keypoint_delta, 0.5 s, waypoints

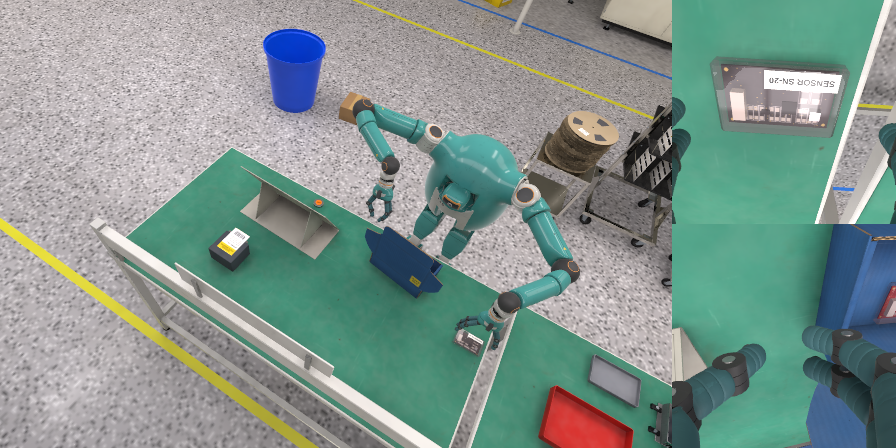R 308 1313 1000, -9 93 -36, 79 -16 -59, 24, tips 0 -21 145, 12 20 147, -12 20 146. L 680 1401 521, -13 98 -16, 86 3 -52, 126, tips 0 74 145, 12 -72 146, -12 -72 147. Base. Camera 1464, 8 81 58, 99 -10 0

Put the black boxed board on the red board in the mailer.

R500500500503500498496501503t500500500i500500500m500500500 L492546500500498497500500497t500500500i500500500m500500500
